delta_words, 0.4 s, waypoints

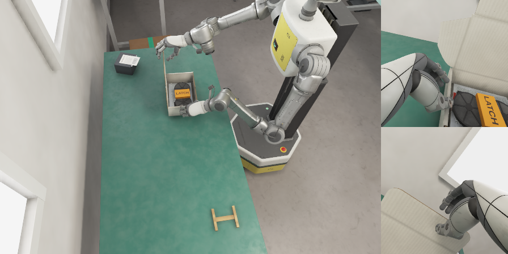R -124 976 1053, -50 87 -5, -86 -50 -9, 33, tips 15 26 134, 25 75 135, 7 75 135, -11 76 131. L -7 1199 910, -36 71 61, 86 0 51, 33, tips 14 -26 134, 25 -75 135, 7 -76 135, -11 -76 131. Base. Camera 1296, 1 84 54, 100 -1 0

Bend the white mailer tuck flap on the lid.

R down 13 open 1t500500500r500501500 L right 1 down 7t500500500m500500500r500500500 B500500500
